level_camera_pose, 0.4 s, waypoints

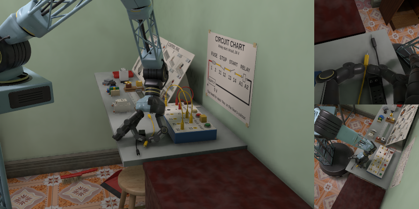R -44 549 1119, -13 84 -53, -99 -9 11, 3, tips 0 -16 158, 30 112 167, 0 11 160, -30 114 166. Camera 565, 0 34 94, 100 0 0
R489637530487584447401491511003t500500500i500500500m500500500r500500500

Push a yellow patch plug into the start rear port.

R489630530487584447401492511000t500508495i500487507m500489494r500492505
